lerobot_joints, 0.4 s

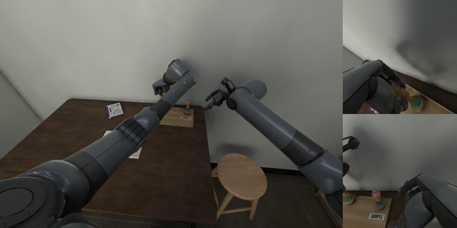R joints 59 31 -49 84 55 -54 69, 699 52 142, -9 62 -78, 100 3 -8, 31, tips 17 13 124, 26 79 125, 6 44 75, -13 40 67. L joints 58 16 -15 50 -7 -100 83, 728 306 105, 0 0 -100, -28 -96 0, 9, tips 15 -29 123, 25 -63 125, 6 -45 63, -14 -43 56. Torso joints 540. Base. Head 21 41. Camera 129 30 553, 70 26 -66, 35 -94 0
{"right_j1.pos": 58.8, "right_j2.pos": 30.7, "right_j3.pos": -48.6, "right_j4.pos": 83.9, "right_j5.pos": 54.7, "right_j6.pos": -54.4, "right_j7.pos": 68.8, "right_grip.pos": 33, "right_thumb_x.pos": 17.0, "right_thumb_y.pos": 13.4, "right_thumb_z.pos": 123.6, "right_index_x.pos": 26.5, "right_index_y.pos": 79.1, "right_index_z.pos": 125.0, "right_middle_x.pos": 5.6, "right_middle_y.pos": 43.7, "right_middle_z.pos": 75.0, "right_ring_x.pos": -13.1, "right_ring_y.pos": 39.9, "right_ring_z.pos": 66.8, "left_j1.pos": 57.8, "left_j2.pos": 16.3, "left_j3.pos": -15.2, "left_j4.pos": 50.3, "left_j5.pos": -7.5, "left_j6.pos": -100.2, "left_j7.pos": 83.2, "left_grip.pos": 9, "left_thumb_x.pos": 15.2, "left_thumb_y.pos": -28.7, "left_thumb_z.pos": 123.2, "left_index_x.pos": 24.9, "left_index_y.pos": -63.0, "left_index_z.pos": 124.8, "left_middle_x.pos": 5.6, "left_middle_y.pos": -44.9, "left_middle_z.pos": 63.3, "left_ring_x.pos": -13.6, "left_ring_y.pos": -43.2, "left_ring_z.pos": 56.4, "t1.pos": 540.0, "forward.pos": 0.0, "left.pos": 0.0, "turn_left.pos": 0.0, "pan.pos": 20.6, "tilt.pos": 41.3}

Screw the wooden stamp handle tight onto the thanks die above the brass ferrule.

{"right_j1.pos": 58.8, "right_j2.pos": 30.7, "right_j3.pos": -48.6, "right_j4.pos": 83.9, "right_j5.pos": 54.7, "right_j6.pos": -54.4, "right_j7.pos": 68.8, "right_grip.pos": 33, "right_thumb_x.pos": 17.1, "right_thumb_y.pos": 13.2, "right_thumb_z.pos": 123.6, "right_index_x.pos": 26.4, "right_index_y.pos": 79.3, "right_index_z.pos": 125.0, "right_middle_x.pos": 5.6, "right_middle_y.pos": 43.5, "right_middle_z.pos": 75.2, "right_ring_x.pos": -13.1, "right_ring_y.pos": 39.9, "right_ring_z.pos": 66.1, "left_j1.pos": 58.6, "left_j2.pos": 16.2, "left_j3.pos": -15.4, "left_j4.pos": 48.5, "left_j5.pos": -7.2, "left_j6.pos": -99.2, "left_j7.pos": 83.5, "left_grip.pos": 0, "left_thumb_x.pos": 24.4, "left_thumb_y.pos": -59.4, "left_thumb_z.pos": 111.1, "left_index_x.pos": 22.4, "left_index_y.pos": -33.4, "left_index_z.pos": 110.3, "left_middle_x.pos": 5.6, "left_middle_y.pos": -44.4, "left_middle_z.pos": 63.6, "left_ring_x.pos": -13.5, "left_ring_y.pos": -42.8, "left_ring_z.pos": 56.4, "t1.pos": 540.0, "forward.pos": 0.0, "left.pos": 0.0, "turn_left.pos": 0.0, "pan.pos": 20.8, "tilt.pos": 41.3}
